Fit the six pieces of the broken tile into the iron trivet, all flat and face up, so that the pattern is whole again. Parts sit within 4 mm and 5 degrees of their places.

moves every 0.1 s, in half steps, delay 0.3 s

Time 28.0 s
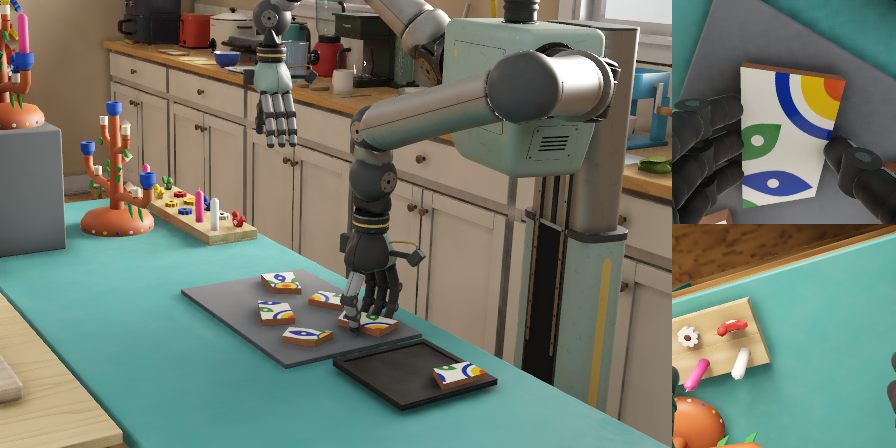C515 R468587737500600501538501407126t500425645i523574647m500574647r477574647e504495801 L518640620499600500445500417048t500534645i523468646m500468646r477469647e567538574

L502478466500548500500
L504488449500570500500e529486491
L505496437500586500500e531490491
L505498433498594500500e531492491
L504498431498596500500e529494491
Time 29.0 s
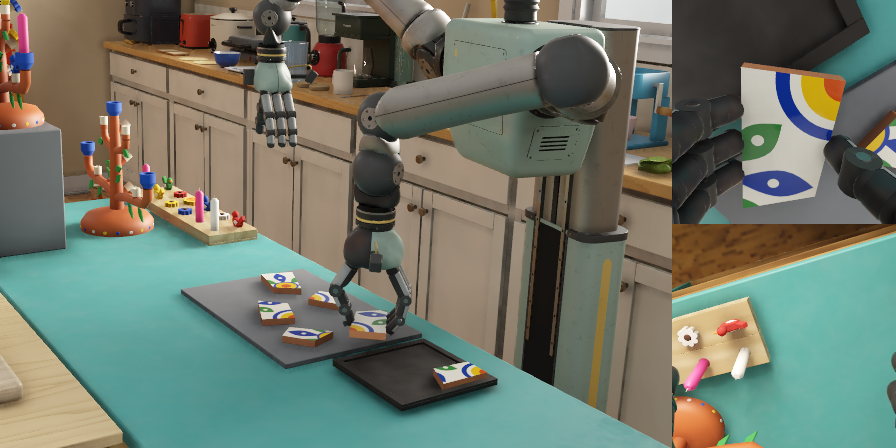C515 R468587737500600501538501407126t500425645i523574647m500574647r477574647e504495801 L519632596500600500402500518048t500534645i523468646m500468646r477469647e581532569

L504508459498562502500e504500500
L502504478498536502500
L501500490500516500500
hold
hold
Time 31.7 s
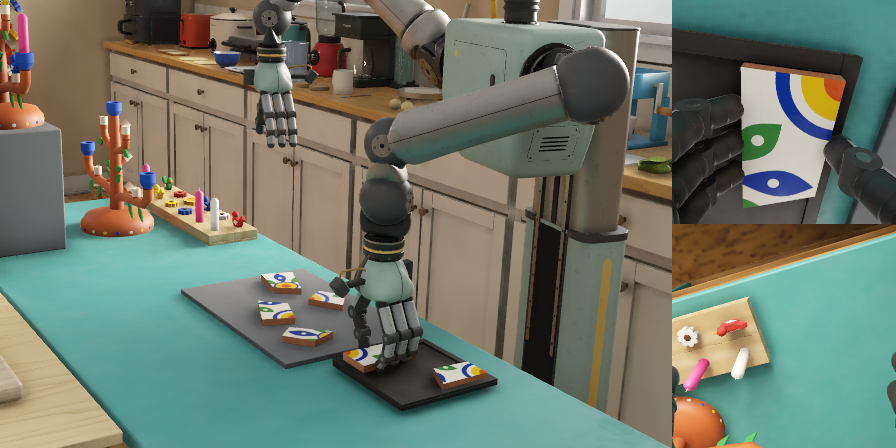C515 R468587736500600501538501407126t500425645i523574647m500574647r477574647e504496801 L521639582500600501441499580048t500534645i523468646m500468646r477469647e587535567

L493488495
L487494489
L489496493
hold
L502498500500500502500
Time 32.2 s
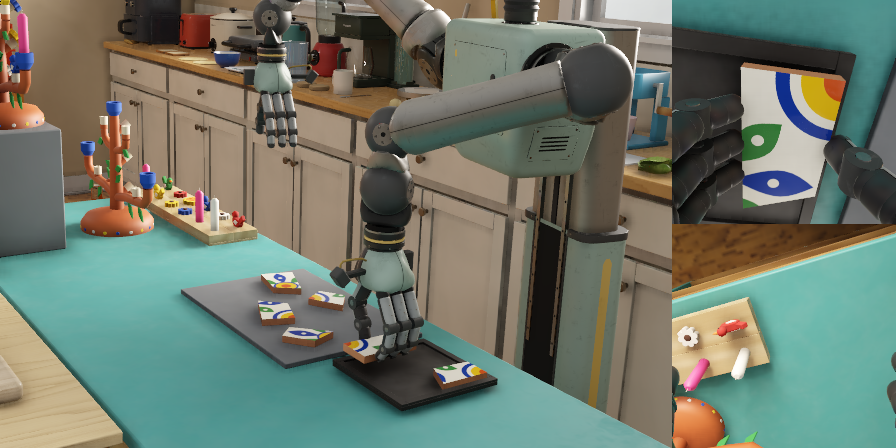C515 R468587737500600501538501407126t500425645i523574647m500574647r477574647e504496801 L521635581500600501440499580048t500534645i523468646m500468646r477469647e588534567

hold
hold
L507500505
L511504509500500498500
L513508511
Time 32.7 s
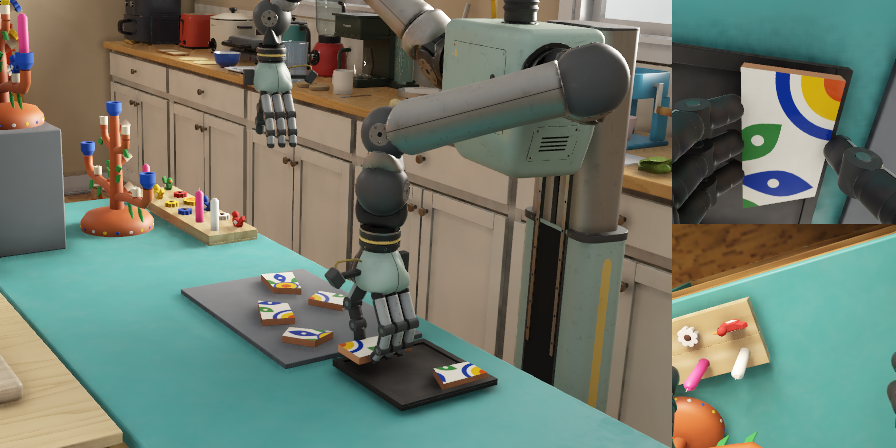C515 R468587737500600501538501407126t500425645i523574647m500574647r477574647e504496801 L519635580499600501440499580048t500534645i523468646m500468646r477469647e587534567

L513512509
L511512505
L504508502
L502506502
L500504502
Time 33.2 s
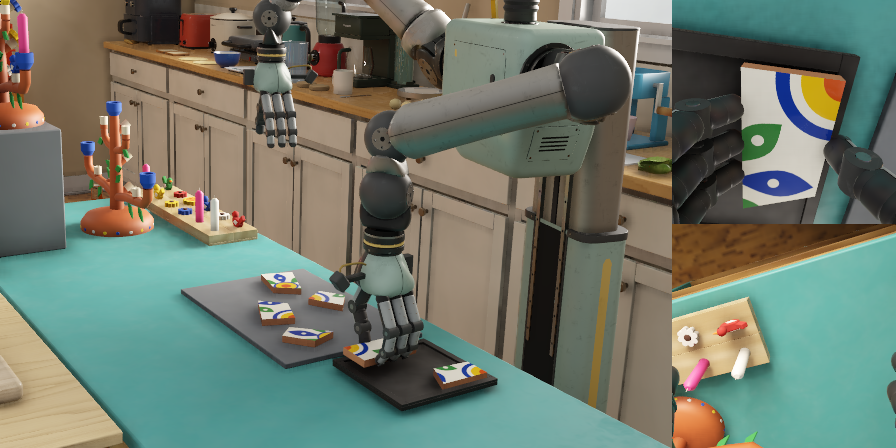C515 R468587737500600501538501407126t500425645i523574647m500574647r477574647e504496801 L522637582500600501440499580048t500534645i523468646m500468646r477469647e588535567

L498502504
L496498504
L498498502
L498498502
hold
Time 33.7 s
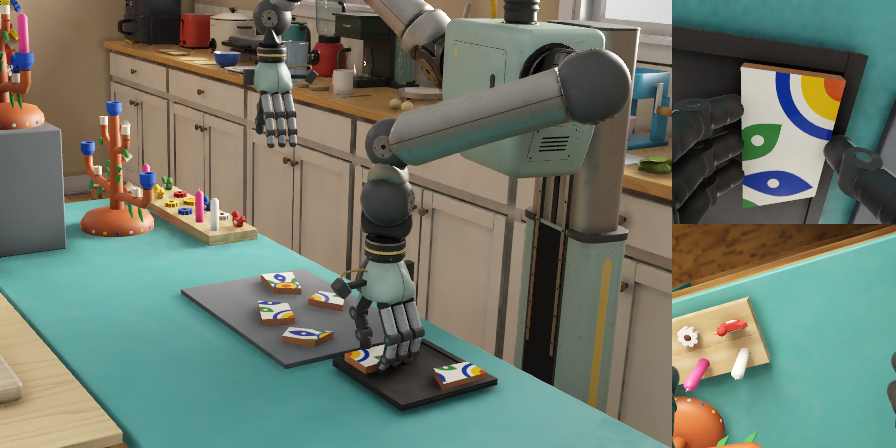C515 R468587737500600501538501407126t500425645i523574647m500574647r477574647e504496801 L522639582500600501440499580048t500534645i523468646m500468646r477469647e587536567

L500498502
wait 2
L502494502
L504492502
L504486500
L504482500
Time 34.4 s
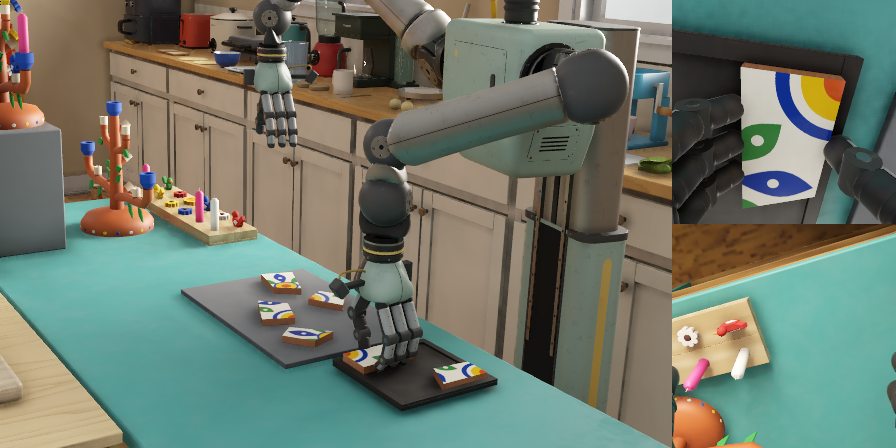C515 R468587736500600501538501407126t500425645i523574647m500574647r477574647e504496801 L521639582500600501440499580048t500534645i523468646m500468646r477469647e587536567

L502480502
L500482500
L493488495
L489494489
L491498491
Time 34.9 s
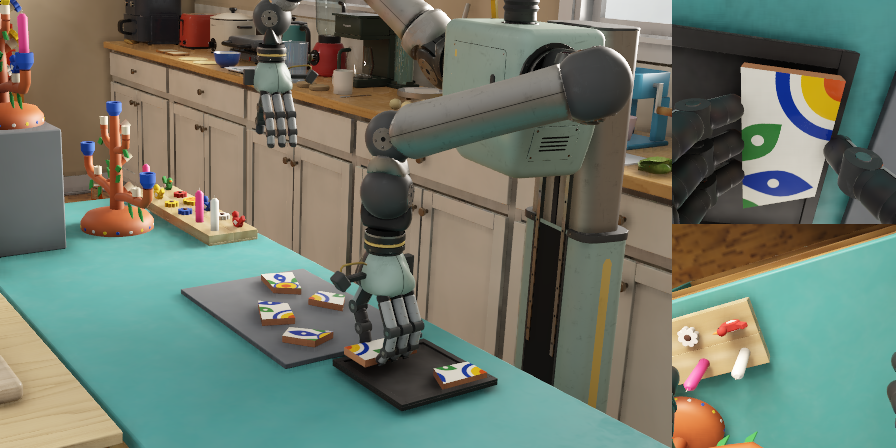C515 R468587737500600501538501407126t500425645i523574647m500574647r477574647e504496801 L521636582500600501440499580048t500534645i523468646m500468646r477469647e588535567

L498498498498500502500
hold
hold
L507500505
L511506507500500498500
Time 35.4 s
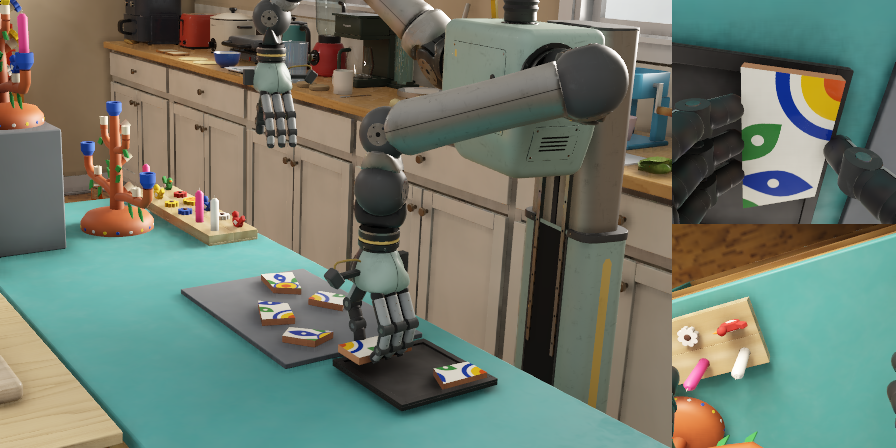C515 R468587736500600501538501407126t500425645i523574647m500574647r477574647e504496801 L519635580500600501440499580048t500534645i523468646m500468646r477469647e587535567

L513510509
L513510509
L511510505502500500500
L504510502
L502508502
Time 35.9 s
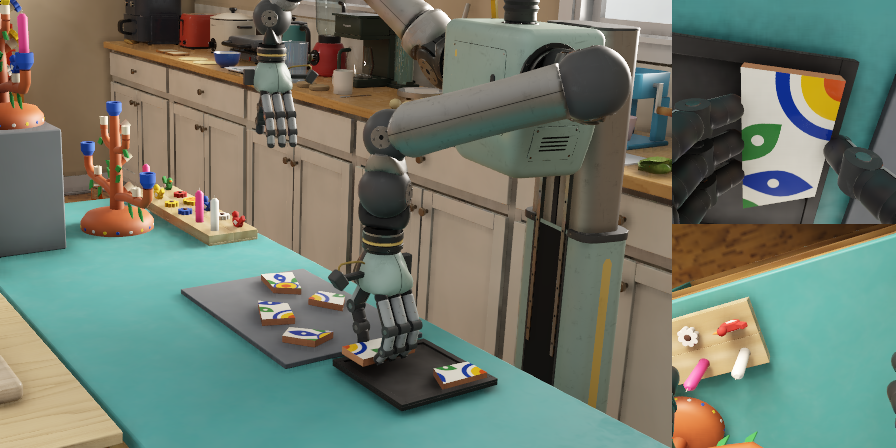C515 R468587737500600501538501407126t500425645i523574647m500574647r477574647e504496801 L521636581500600500440500580048t500534645i523468646m500468646r477469647e588535567

L500504502t500488497i500506499
L498500504
L496498504
hold
L498498502
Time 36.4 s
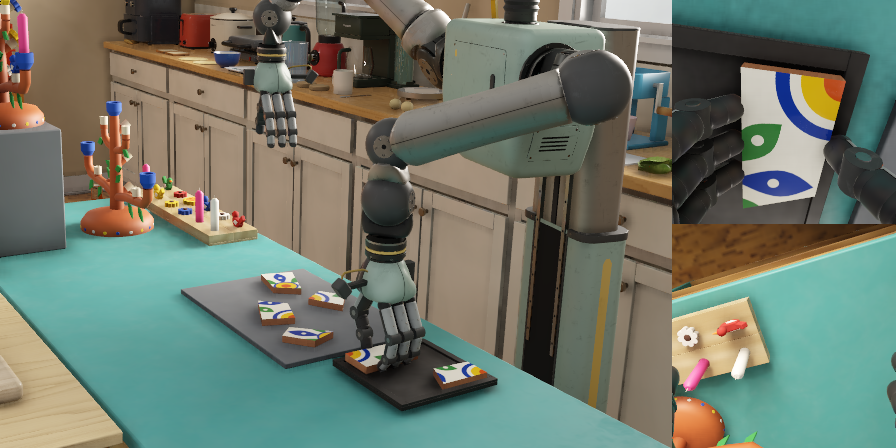C515 R468587736500600501538501407126t500425645i523574647m500574647r477574647e504496801 L522639582500600501440499580048t500534645i523468646m500468646r477469647e588537567

hold
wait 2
L502496500
L504492500
L506486501e498488502
L504480502
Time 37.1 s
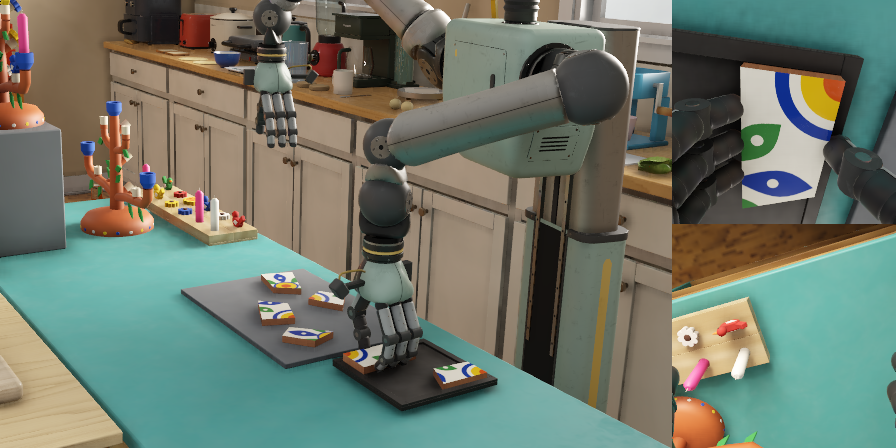C515 R468587736500600501538501407126t500425645i523574647m500574647r477574647e504496801 L521639582500600501440499580047t500533645i523468646m500468647r477468647e587537567

L502480502
L500482500
L493488495498500500500
L487496489
L489498491
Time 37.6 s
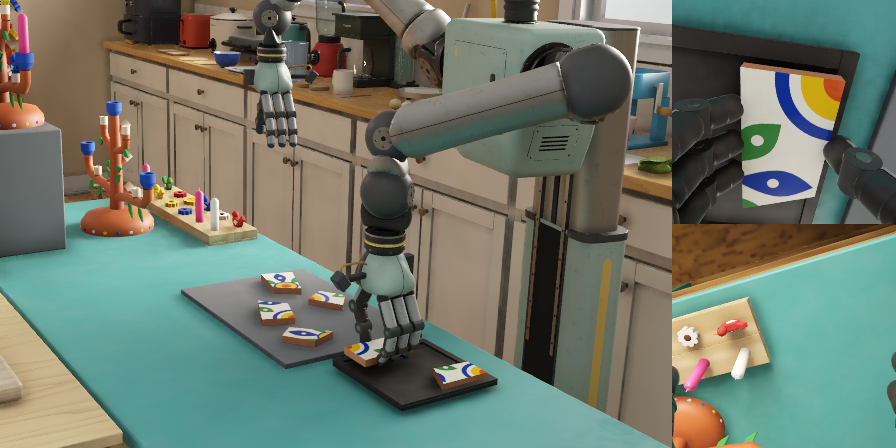C515 R468587737500600501538501407126t500425645i523574647m500574647r477574647e504495801 L522636582500600501440499580047t500533645i523468646m500468647r477469647e588534567

hold
hold
hold
hold
L507502505
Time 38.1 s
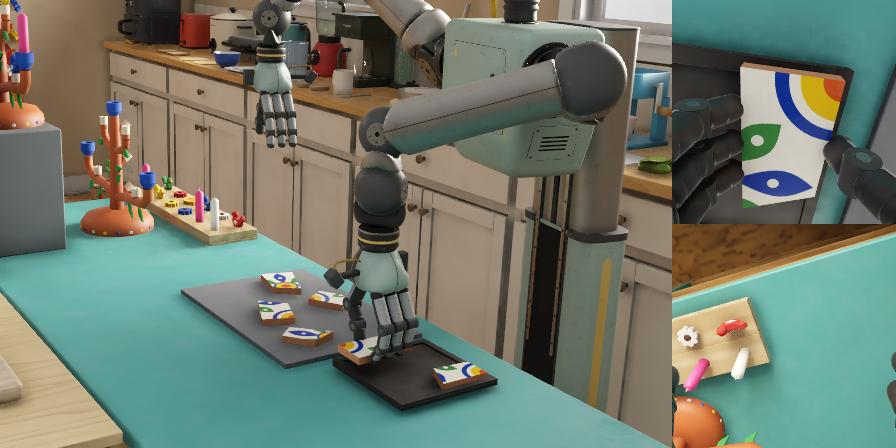C515 R468587736500600501538501407126t500425645i523574647m500574647r477574647e504495801 L519635580500600501440500580047t500533645i523468646m500468647r477469647e586534567

L511506509
L513508511
L513510509
L509510505
L504508502
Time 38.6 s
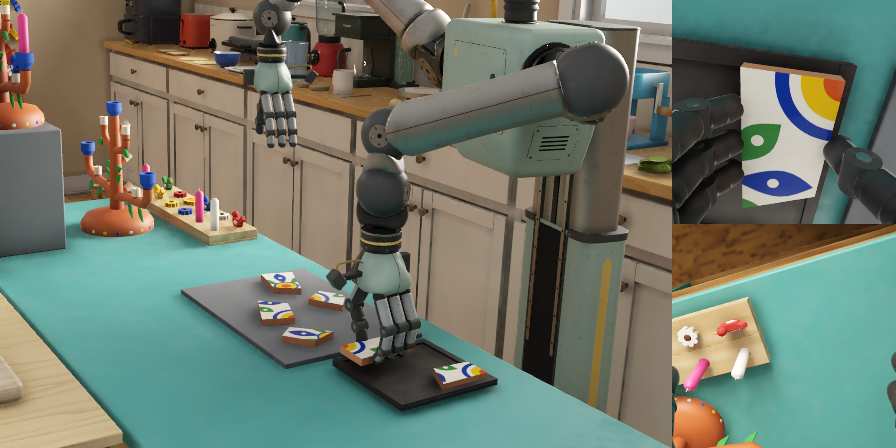C515 R468587737500600501538501407126t500425645i523574647m500574647r477574647e504495801 L520636581500600500440500580047t500533645i523468646m500468647r477469647e587534567

L502506502
L502504502
L500502504
L496500504
hold
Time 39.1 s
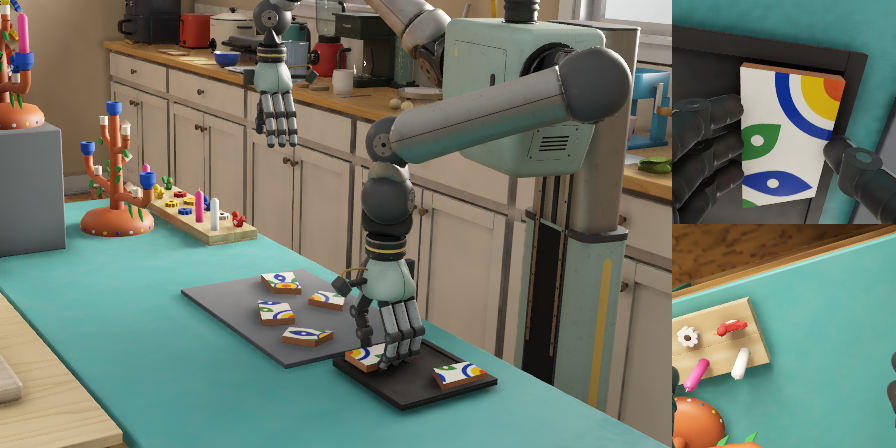C515 R468587737500600501538501407126t500425645i523574647m500574647r477574647e504495801 L522639582500600500440500580047t500533645i523468646m500468647r477469647e588536567

L498498502
hold
hold
L502494502
L504490500
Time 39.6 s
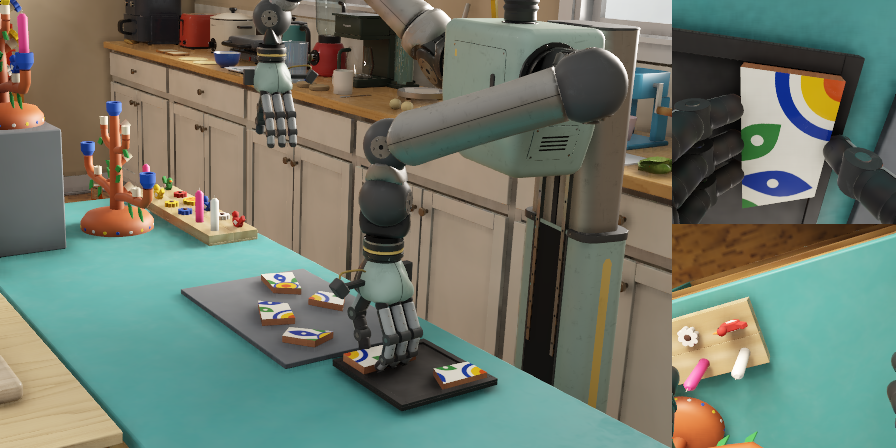C515 R468587737500600501538501407126t500425645i523574647m500574647r477574647e504495801 L521639582500600500440500580047t500533645i523468646m500468647r477468647e587536567

L504486500
L502482502
L502480502
L500480500
L493488495
L487494489
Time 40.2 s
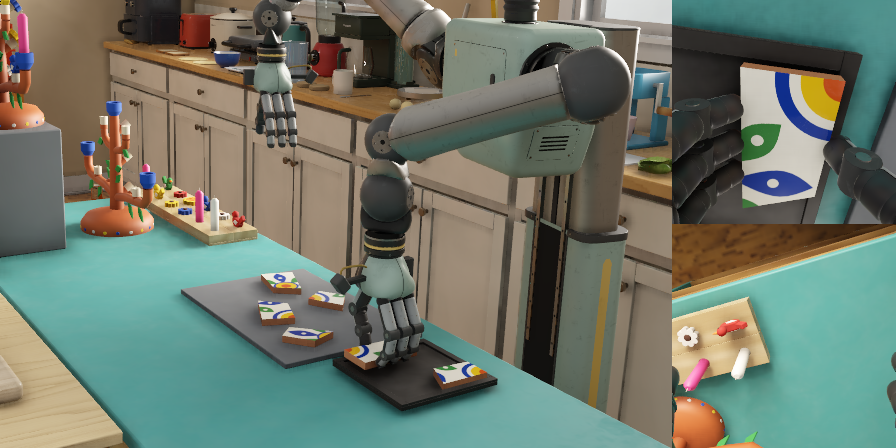C515 R468587737500600501538501407126t500425645i523574647m500574647r477574647e504495801 L522637582500600500440500580047t500533645i523468646m500468647r477469647e588535567

L491498491
hold
hold
hold
hold
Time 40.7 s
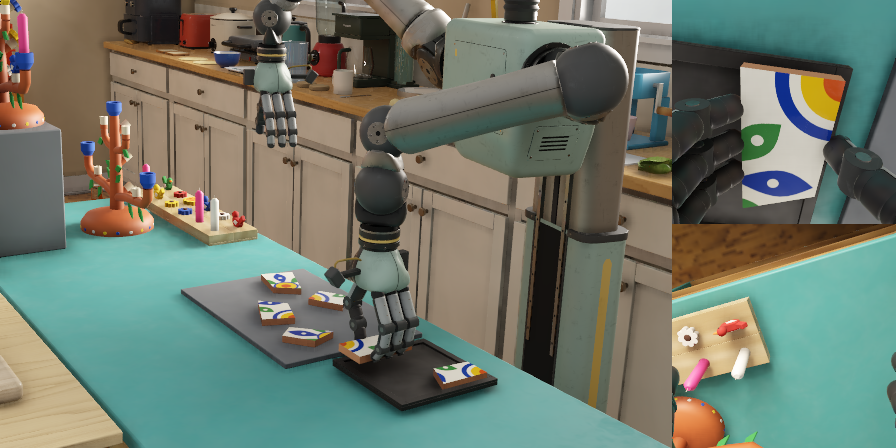C515 R468587737500600501538501407126t500425645i523574647m500574647r477574647e504495801 L519635580500600501440500580047t500533645i523468646m500468647r477469647e586534567

L507500505
L511506509
L513510509
L513510509
L509510505
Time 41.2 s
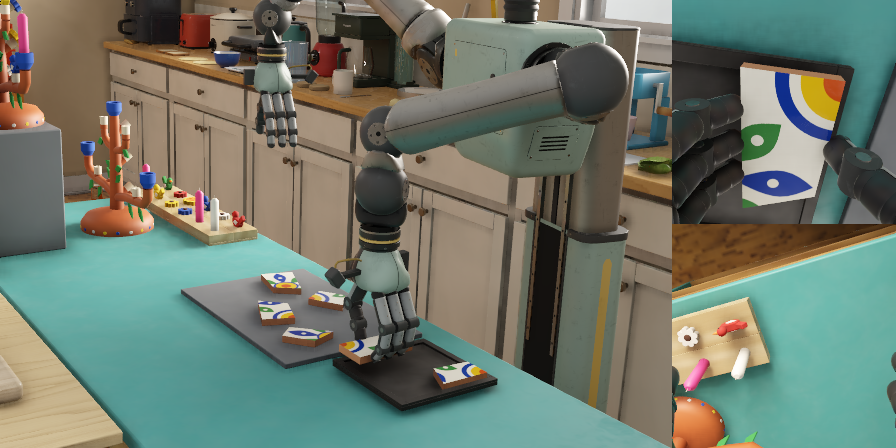C515 R468587737500600501538501407126t500425645i523574647m500574647r477574647e504495801 L520635580500600500440500580047t500533645i523468646m500468647r477469647e587534567

L502510502
L500508502
L502504502
L500500504
L496498504
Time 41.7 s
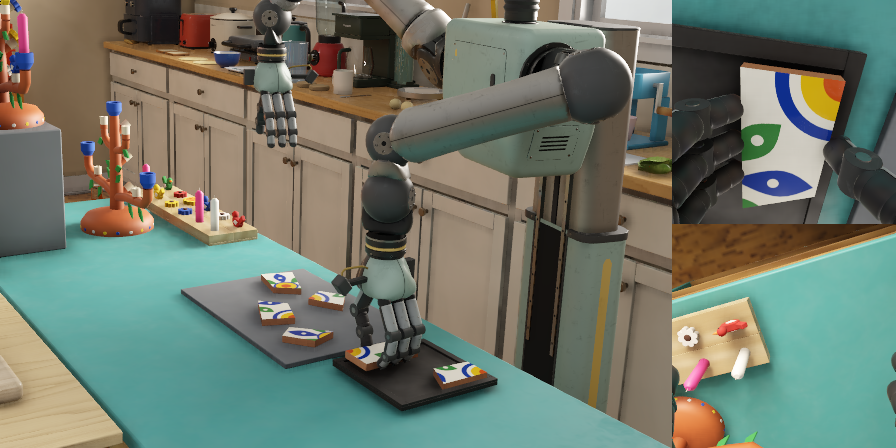C515 R468587737500600501538501407126t500425645i523574647m500574647r477574647e504495801 L522638582500600500440500580047t500533645i523468646m500468647r477469647e588536567

hold
L498498502
hold
hold
Lt500491498i500505499m500504499r500505499
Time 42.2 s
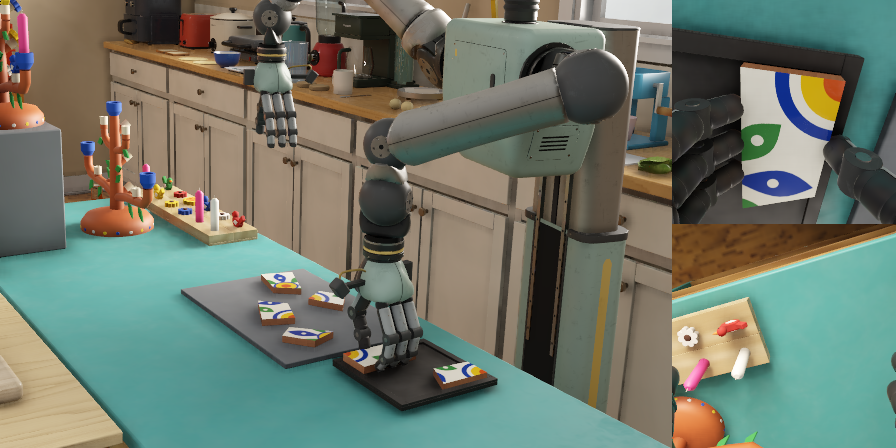C515 R468587737500600501538501407126t500425645i523574647m500574647r477574647e504495801 L521639582500600500440500580047t500533645i523468646m500468647r477468647e587536567

Lt500497500i500502500m500502500r500502500
Lt500501500i500499500m500499500r500499500
hold
Lt500501500i500499500m500499500r500499500
Lt500501500i500499500m500499500r500499500
Lt500503500i500497500m500497500r500497500
Lt500507500i500494500m500494500r500493500
Lt500506500i500495500r500494500
Lr500496500
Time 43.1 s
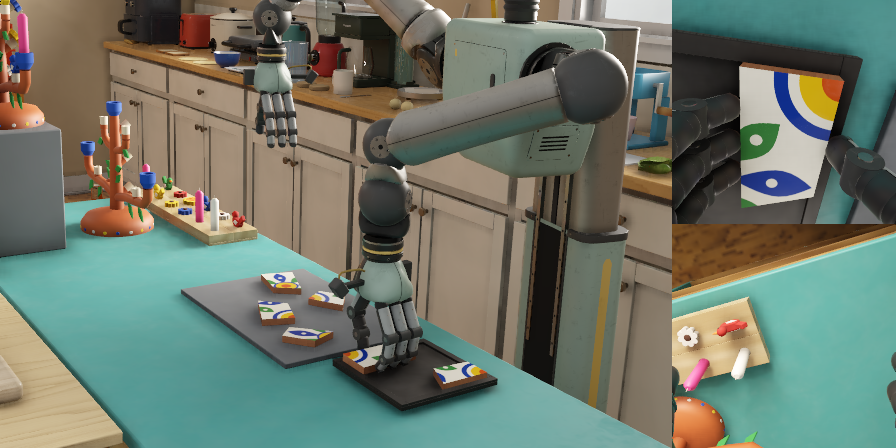C515 R468587737500600501538501407126t500425645i523574647m500574647r477574647e504495801 L521639582500600500440500580051t500535645i523466647m500466647r477466647e587536567

hold
hold
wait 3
L502492500
L502486502
L500476502
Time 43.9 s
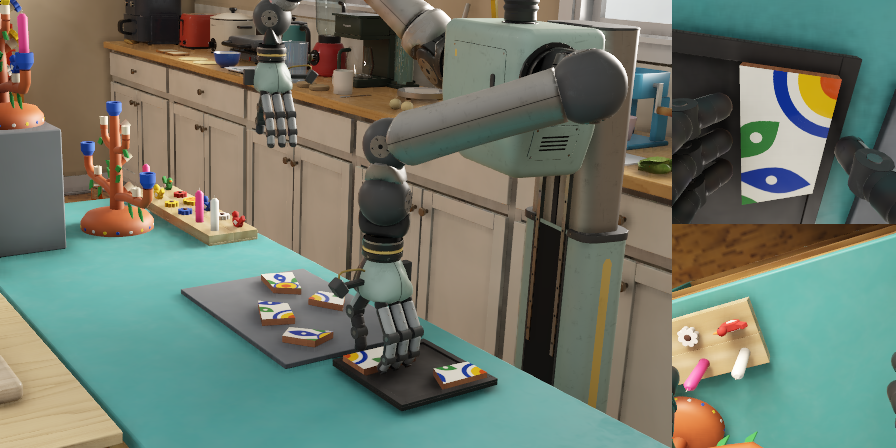C515 R468587737500600501538501407126t500425645i523574647m500574647r477574647e504495801 L521639582500600500440500580063t500541645i523461647m500460647r477460647e587536567

L499468506500496500500
L484468522498486500500e477480509
L468474540498474498500
L445486564500456498500
L425496587500440498500
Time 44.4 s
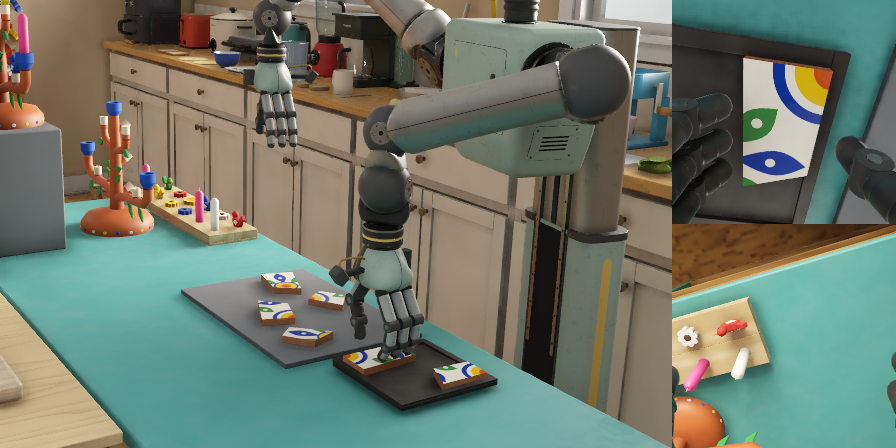C515 R468587736500600501538501407126t500425645i523574647m500574647r477574647e504495801 L520634583500600500438500579063t500541645i523461647m500460647r477460647e587535567

L416498598500432498500
L413498602500428498500e386500561
L413500604500428498500e389488573
L417502602500430498500e396500578
L424504591500434500500e413514572
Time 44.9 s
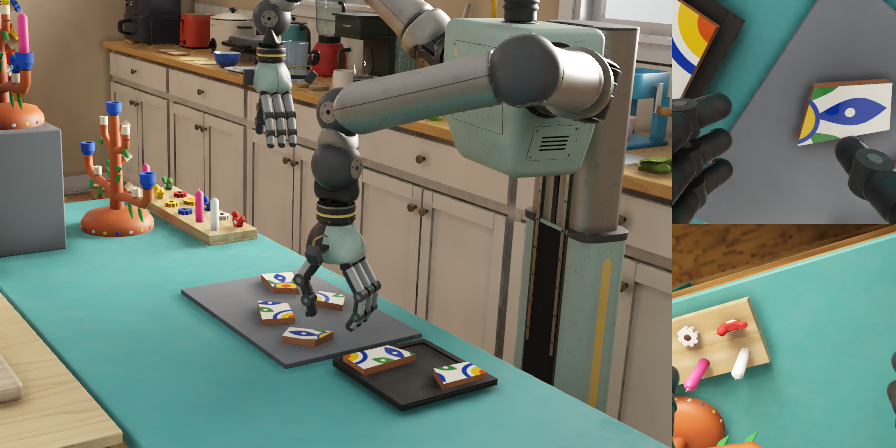C515 R468587737500600501538501407126t500425645i523574647m500574647r477574647e504495801 L502631604502600500408502539063t500541645i523461647m500460647r477460647e567533575

L436510576500444500500
L459508549500464500500
L483502524500482500500
L497500506
hold
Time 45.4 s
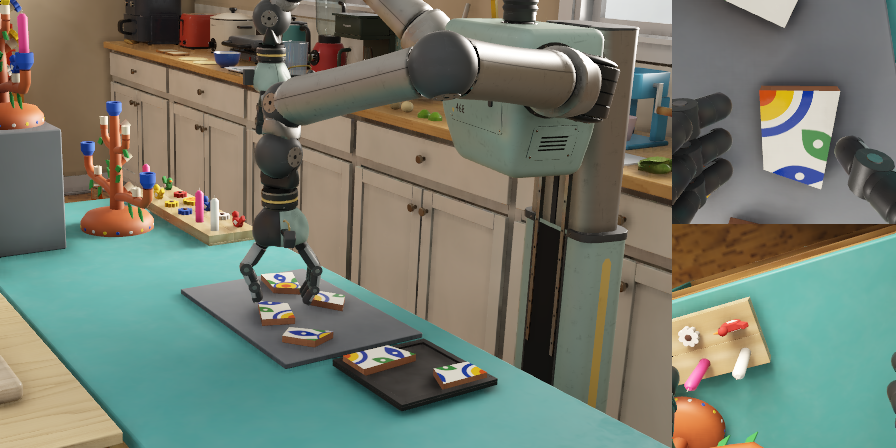C515 R468587737500600501538501407126t500425645i523574647m500574647r477574647e504495801 L481633628504600501402504482063t500541645i523461647m500460647r477460647e541534594

hold
L502498500
hold
hold
hold
L504498498
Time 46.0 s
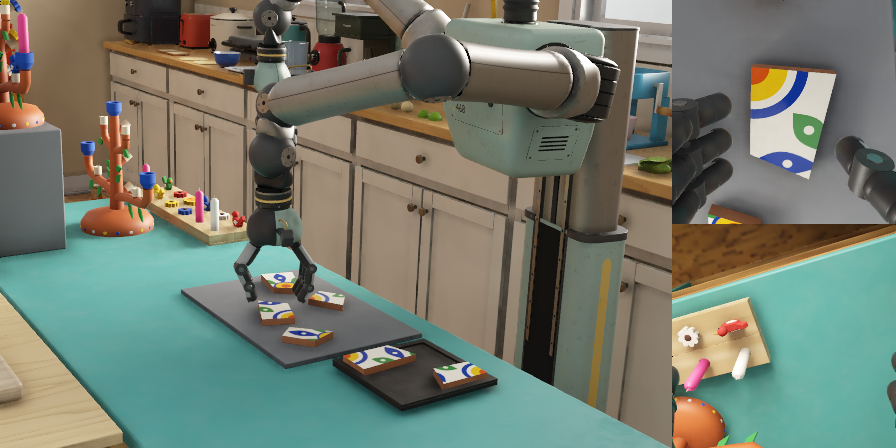C515 R468587737500600501538501407126t500425645i523574647m500574647r477574647e504495801 L480634630504600501403504477063t500541645i523461647m500460647r477460647e538535597

hold
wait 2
L502502498
L502506498500500502500
L504514498
L504520498
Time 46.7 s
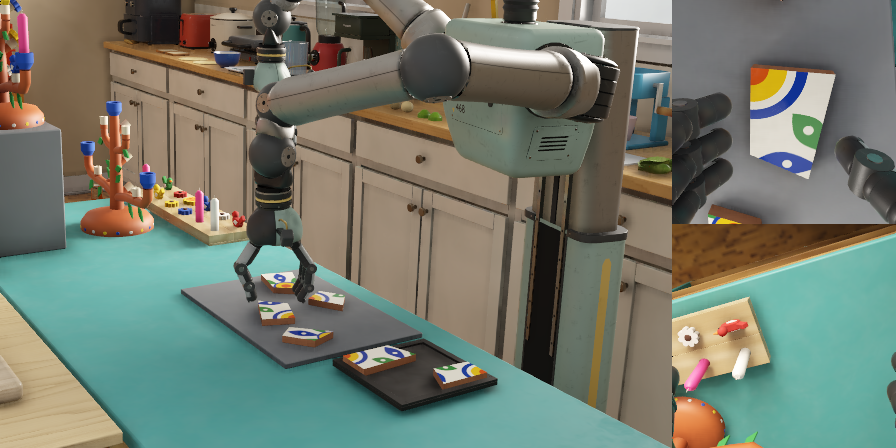C515 R468587737500600501538501407126t500425645i523574647m500574647r477574647e504495801 L480634629504600501403504477063t500541645i523461647m500460647r477460647e539535597

L502526498
L502526500
L502516500
L502506500
L504502502
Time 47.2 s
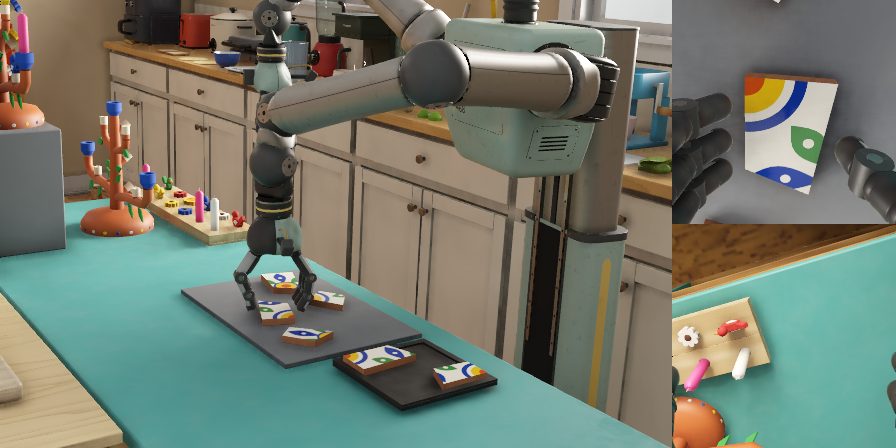C515 R468587737500600501538501407126t500425645i523574647m500574647r477574647e504495801 L480638629503600501403504478063t500541645i523461647m500460647r477460647e538538596

hold
hold
hold
Lt500496500i500504500m500504500r500504500
Lt500493500i500507500m500507500r500507500
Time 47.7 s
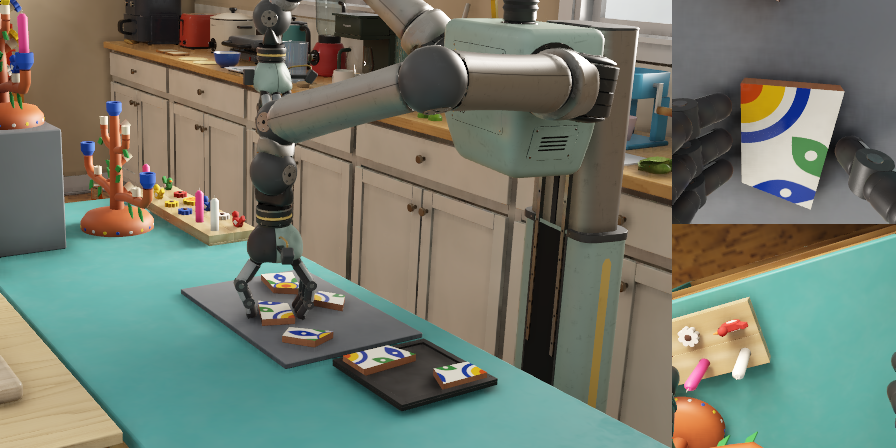C515 R468587737500600501538501407126t500425645i523574647m500574647r477574647e504495801 L480641629503600501403503477063t500541645i523461647m500460647r477460647e538539596

Lt500490500i500510500m500510500r500510500
Lt500497500i500501500m500501500r500501500
Lt500493499i500503499m500503499r500503499
Lt500490498i500504499m500504499r500504499
L502496500t500489498i500506499
L502492500t500489498i500506499m500506499r500506499
L502480500i500507499
L504466498m500507499r500507499
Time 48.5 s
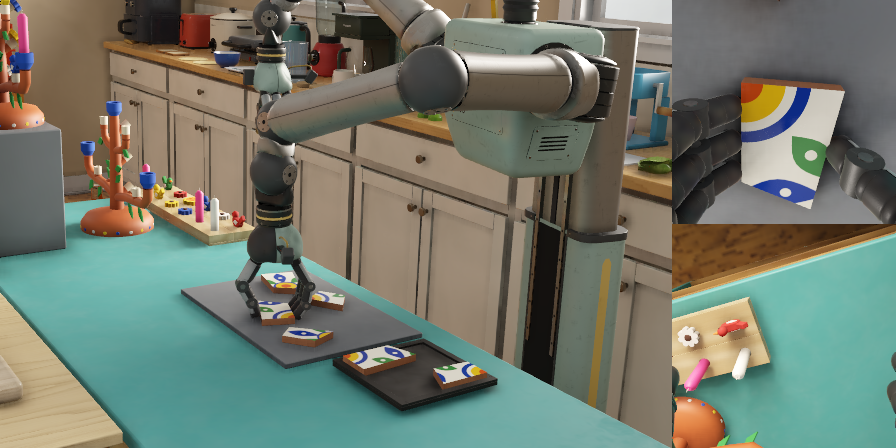C515 R468587737500600501538501407126t500425645i523574647m500574647r477574647e504495801 L480641629503600501403503477049t500534645i523467646m500467646r477467647e538539596

L511462489500506500500t500489498r500506499
L523466473500514500500m500506499
L543478449500526500500
L562488423500538500500
L574496407500546500500
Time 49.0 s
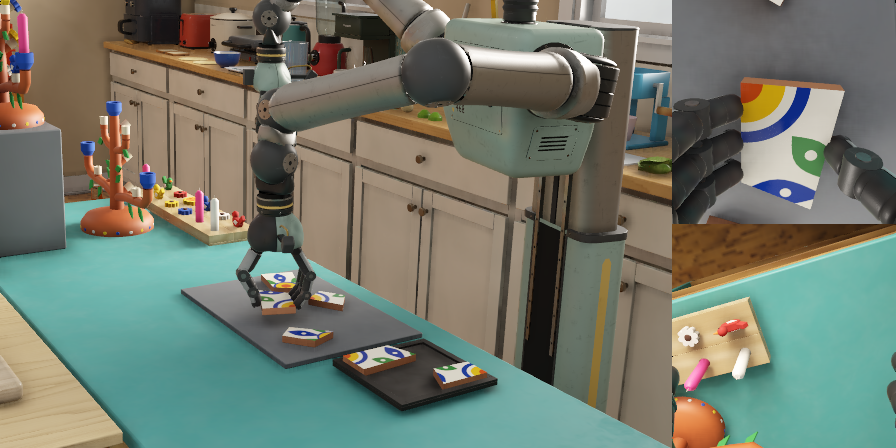C515 R468587737500600501538501407126t500425645i523574647m500574647r477574647e504495801 L481635628503600501402503479048t500533645i523468646m500468646r477468646e540536595

L578498403500550500500e578482443
L582500400500552500500e585484446
L582498400500552500500e587490452
L580498401500552500500
L580498401498552500500
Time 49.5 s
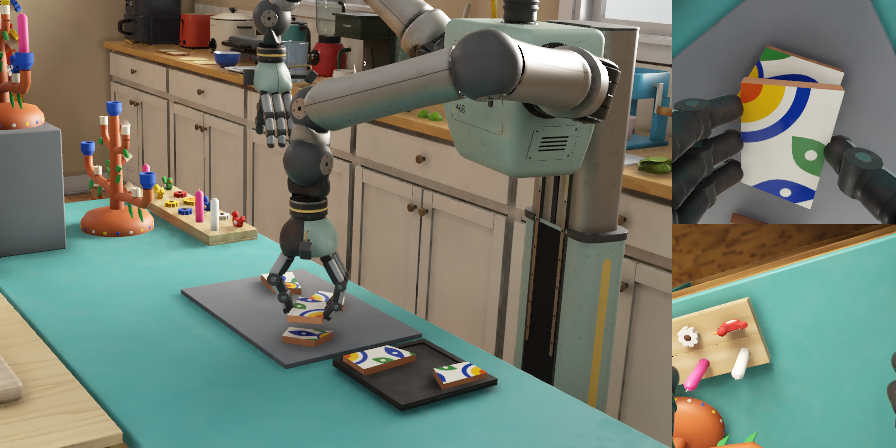C515 R468587737500600501538501407126t500425645i523574647m500574647r477574647e504495801 L496632608503600500401503515048t500533645i523468646m500468646r477468646e557531581

L580500403498552500500
L580502403500552498500
L574504407500548498500
L566508420498544500500
L550508440498534500500
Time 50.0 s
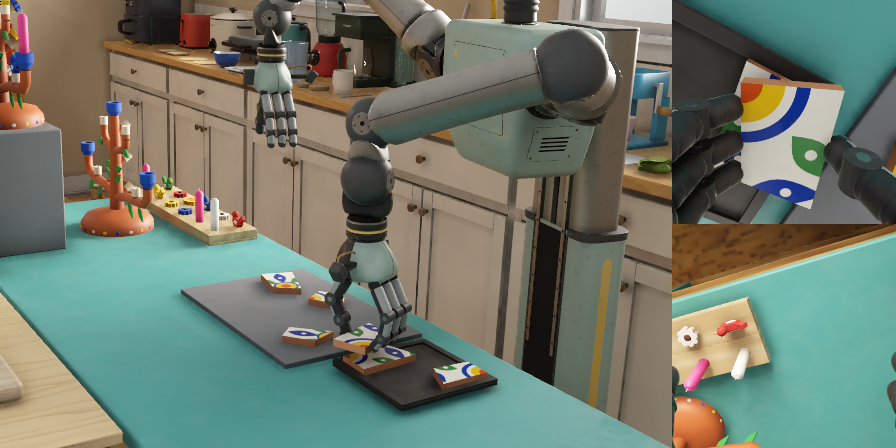C515 R468587737500600501538501407126t500425645i523574647m500574647r477574647e504496801 L518632580502600498420503560048t500533645i523468646m500468646r477468646e583531569

L530506466498520500500
L513502487
L504498498500502498500
hold
hold
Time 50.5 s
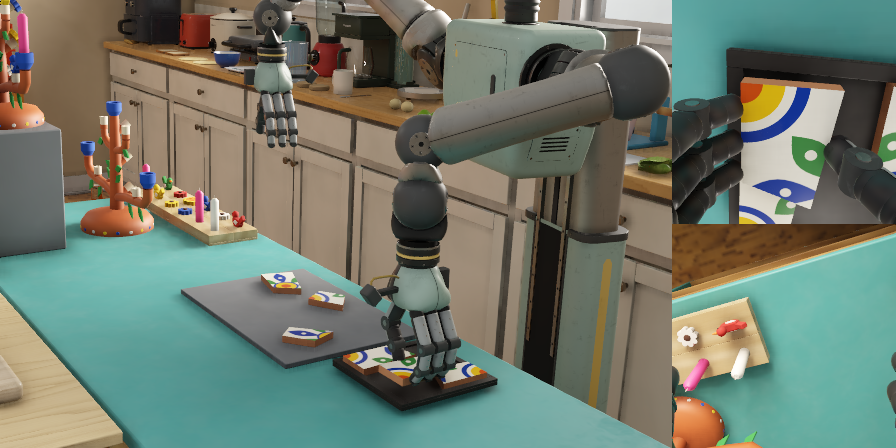C515 R468587736500600501538501407126t500425645i523574647m500574647r477574647e504496801 L533635561502600498445503584048t500533645i523468646m500468646r477468646e600534565

hold
hold
hold
L500498504
hold
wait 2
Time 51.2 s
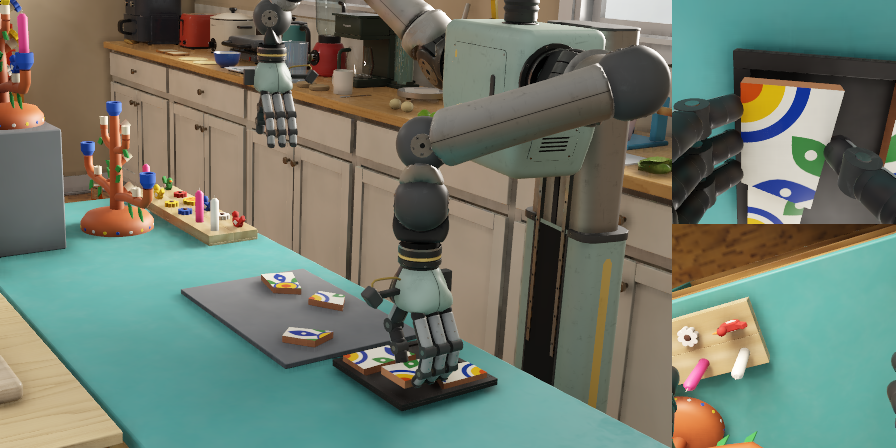C515 R468587736500600501538501407126t500425645i523574647m500574647r477574647e504496801 L533635560502600498446503584048t500533645i523468646m500468646r477468646e600534565

L501502506
L499506508
L501508506
L502508504
L502508502
L502506502
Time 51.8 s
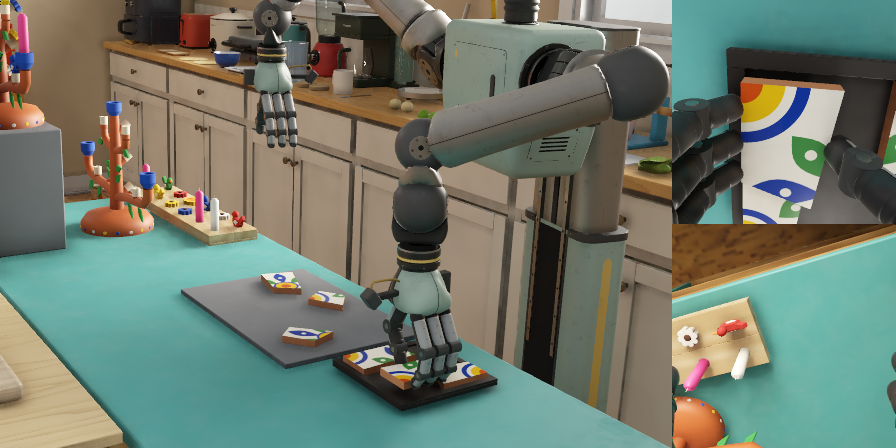C515 R468587736500600501538501407126t500425645i523574647m500574647r477574647e504496801 L533636561502600498446503584048t500533645i523468646m500468646r477468646e599535565

L502506502
L502506502
L502502498
L503498494
hold
